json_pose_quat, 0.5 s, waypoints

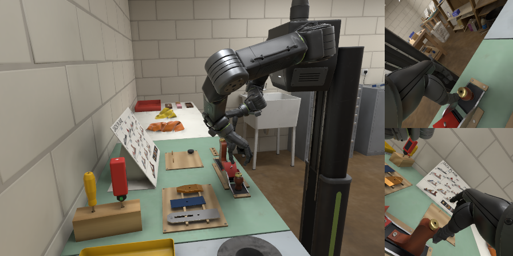R 315 -124 1028, 41 6 -91, 90 14 42, 58, tips 13 -8 104, 14 88 104, 5 37 67, -9 33 56, -18 33 50. L 282 122 971, 0 0 -100, 97 -23 0, 32, tips 13 -17 104, 20 -62 105, 6 -62 106, -8 -34 56, -18 -33 50. Base. Camera 420 1017 1357, 4 -96 -27, -100 -3 -3
{"right": {"position": [0.315, -0.124, 1.028], "rotation": [0.140, 0.636, 0.741, 0.162], "gripper": 0.058, "thumb": [0.013, -0.008, 0.104], "index": [0.014, 0.088, 0.104], "middle": [0.005, 0.037, 0.067], "ring": [-0.009, 0.033, 0.056], "little": [-0.018, 0.033, 0.050]}, "left": {"position": [0.282, 0.122, 0.971], "rotation": [0.000, -0.785, -0.619, 0.000], "gripper": 0.032, "thumb": [0.013, -0.017, 0.104], "index": [0.020, -0.062, 0.105], "middle": [0.006, -0.062, 0.106], "ring": [-0.008, -0.034, 0.056], "little": [-0.018, -0.033, 0.050]}, "base": [0.000, 0.000, 0.000]}

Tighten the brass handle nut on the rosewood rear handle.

{"right": {"position": [0.316, -0.124, 1.028], "rotation": [0.126, 0.636, 0.743, 0.165], "gripper": 0.049, "thumb": [0.012, -0.001, 0.104], "index": [0.012, 0.077, 0.105], "middle": [0.005, 0.037, 0.062], "little": [-0.018, 0.033, 0.049]}, "left": {"position": [0.282, 0.120, 0.972], "rotation": [0.001, -0.777, -0.629, 0.000], "gripper": 0.033, "thumb": [0.013, -0.016, 0.105], "index": [0.020, -0.061, 0.105], "middle": [0.006, -0.062, 0.105]}}
